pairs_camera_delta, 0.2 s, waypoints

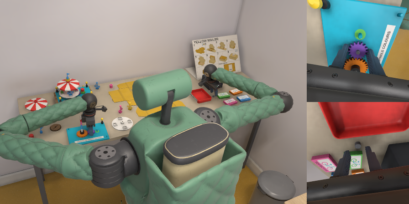R 426 -67 2071, 26 66 71, -53 -52 68, 35. L -357 164 1686, -7 81 58, 24 58 -78, 42. Camera 1155, 6 -81 -58

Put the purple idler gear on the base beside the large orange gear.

R: position x=+0 y=+6 z=+6 rotation rx=+0.1 ry=-0.1 rz=-0.7 | L: position x=+0 y=+0 z=+0 rotation rx=+0.1 ry=+0.3 rz=-0.4 grip=+12
